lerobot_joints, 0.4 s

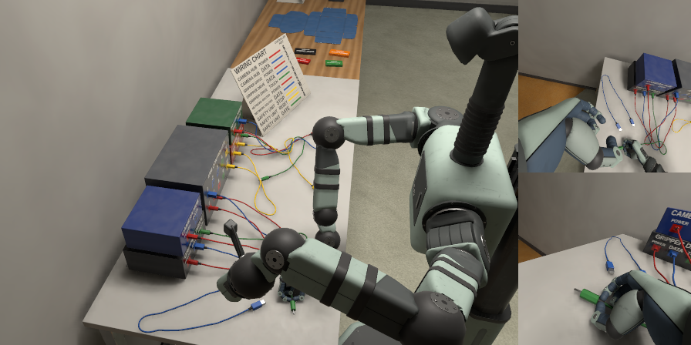R joints 93 -11 31 99 -5 44 1, 399 140 798, -11 57 -82, 98 20 1, 0, tips 15 30 90, 17 45 92, 5 37 61, -8 34 54. L joints 150 63 43 91 66 -42 1, 477 317 1151, -11 -84 -52, -64 -35 69, 15, tips 14 -20 90, 14 -58 92, 5 -36 63, -8 -34 55. Torso joints 763. Base. Camera 314 839 1867, 18 -74 -65, -97 -23 -1
{"right_j1.pos": 93.3, "right_j2.pos": -11.0, "right_j3.pos": 31.2, "right_j4.pos": 99.4, "right_j5.pos": -4.6, "right_j6.pos": 43.9, "right_j7.pos": 0.5, "right_grip.pos": 0, "right_thumb_x.pos": 14.8, "right_thumb_y.pos": 30.0, "right_thumb_z.pos": 90.3, "right_index_x.pos": 16.8, "right_index_y.pos": 44.7, "right_index_z.pos": 91.5, "right_middle_x.pos": 5.4, "right_middle_y.pos": 36.5, "right_middle_z.pos": 61.0, "right_ring_x.pos": -8.5, "right_ring_y.pos": 33.8, "right_ring_z.pos": 54.3, "left_j1.pos": 150.3, "left_j2.pos": 63.3, "left_j3.pos": 43.0, "left_j4.pos": 91.0, "left_j5.pos": 66.5, "left_j6.pos": -42.0, "left_j7.pos": 1.3, "left_grip.pos": 18, "left_thumb_x.pos": 13.7, "left_thumb_y.pos": -20.0, "left_thumb_z.pos": 90.2, "left_index_x.pos": 14.2, "left_index_y.pos": -58.1, "left_index_z.pos": 91.9, "left_middle_x.pos": 5.5, "left_middle_y.pos": -36.4, "left_middle_z.pos": 62.5, "left_ring_x.pos": -8.2, "left_ring_y.pos": -34.0, "left_ring_z.pos": 55.3, "t1.pos": 762.6, "forward.pos": 0.0, "left.pos": 0.0, "turn_left.pos": 0.0}

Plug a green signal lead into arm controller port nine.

{"right_j1.pos": 94.7, "right_j2.pos": -10.5, "right_j3.pos": 32.2, "right_j4.pos": 101.0, "right_j5.pos": -3.7, "right_j6.pos": 44.1, "right_j7.pos": 1.1, "right_grip.pos": 0, "right_thumb_x.pos": 15.4, "right_thumb_y.pos": 37.2, "right_thumb_z.pos": 87.3, "right_index_x.pos": 17.6, "right_index_y.pos": 38.3, "right_index_z.pos": 88.3, "right_middle_x.pos": 5.4, "right_middle_y.pos": 36.6, "right_middle_z.pos": 56.8, "right_ring_x.pos": -8.5, "right_ring_y.pos": 33.8, "right_ring_z.pos": 51.2, "left_j1.pos": 150.3, "left_j2.pos": 63.3, "left_j3.pos": 43.0, "left_j4.pos": 91.1, "left_j5.pos": 66.5, "left_j6.pos": -41.9, "left_j7.pos": 1.3, "left_grip.pos": 18, "left_thumb_x.pos": 13.8, "left_thumb_y.pos": -19.9, "left_thumb_z.pos": 90.2, "left_index_x.pos": 14.2, "left_index_y.pos": -58.0, "left_index_z.pos": 91.9, "left_middle_x.pos": 5.5, "left_middle_y.pos": -36.5, "left_middle_z.pos": 62.7, "left_ring_x.pos": -9.0, "left_ring_y.pos": -34.0, "left_ring_z.pos": 55.4, "t1.pos": 762.7, "forward.pos": -0.1, "left.pos": -0.1, "turn_left.pos": 0.0}
